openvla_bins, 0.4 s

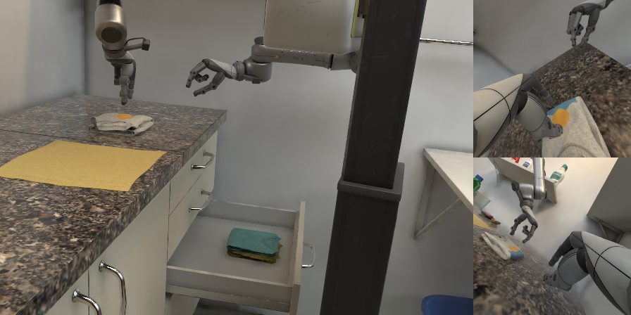R -138 -223 1520, -74 68 4, -64 -67 -38, 8, tips 16 33 134, 17 68 135, 7 47 80, -11 44 71. L -310 -173 1346, -6 94 34, 3 34 -94, 33, tips 13 -17 134, 16 -85 135, 7 -47 80, -11 -44 71. Base. Camera 742, 8 -96 -28

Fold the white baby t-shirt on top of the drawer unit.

171 145 117 123 141 157 20 128 128 128 128 128 128 128 128 128 128 128 128 125 130 127 123 139 128 80 128 128 128 128 128 128 128 128 128 128 128 128 128 128 128
